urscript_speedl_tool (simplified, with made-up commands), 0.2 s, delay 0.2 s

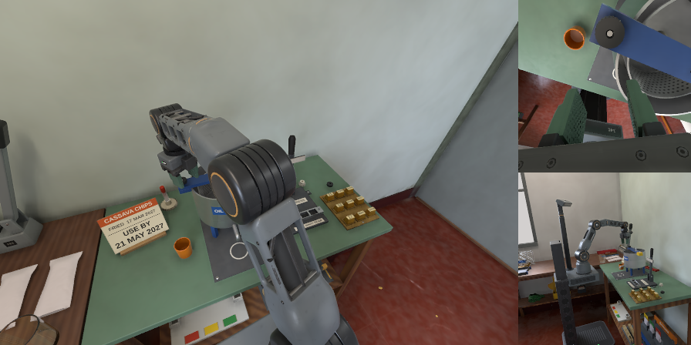R -221 434 493, 0 100 0, 58 0 82, 47. Base. Head -27 40. Camera 749, 0 64 77, 100 0 0

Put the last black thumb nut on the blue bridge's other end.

speedl(in_tool([-0.001, -0.001, -0.001, 0.00, 0.00, 0.00]), a=5)
rq_move(128)
set_base([0.000, 0.000, 0.00])
set_head([0.00, 0.00])
